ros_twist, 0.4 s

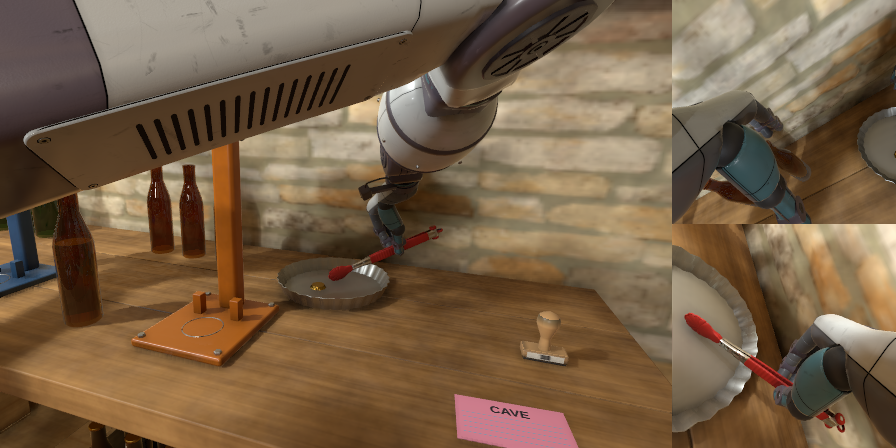R 933 -422 80, 22 -28 -93, 77 63 -1, 6, tips 23 47 151, 29 74 153, 6 73 153. L 800 -65 317, 0 0 -100, -100 0 0, 119, tips 21 14 152, 30 -130 154, 6 -130 154. Camera 97 -547 332, 93 30 -24, 31 -95 2

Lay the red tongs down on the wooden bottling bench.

right_twist: {linear: {x: -0.039, y: 0.005, z: 0.149}, angular: {x: 0.00, y: 0.04, z: 0.19}}
right_gripper: {position: 0.000}
right_thumb: {thumb_x: 0.000, thumb_y: 0.000, thumb_z: 0.000}
right_index: {index_x: 0.000, index_y: 0.000, index_z: 0.000}
right_middle: {middle_x: 0.000, middle_y: 0.000, middle_z: 0.000}
left_twist: {linear: {x: 0.000, y: 0.000, z: 0.000}, angular: {x: 0.00, y: 0.00, z: 0.00}}
left_gripper: {position: 0.119}
left_thumb: {thumb_x: 0.000, thumb_y: 0.000, thumb_z: 0.000}
left_index: {index_x: 0.000, index_y: 0.000, index_z: 0.000}
left_middle: {middle_x: 0.000, middle_y: 0.000, middle_z: 0.000}
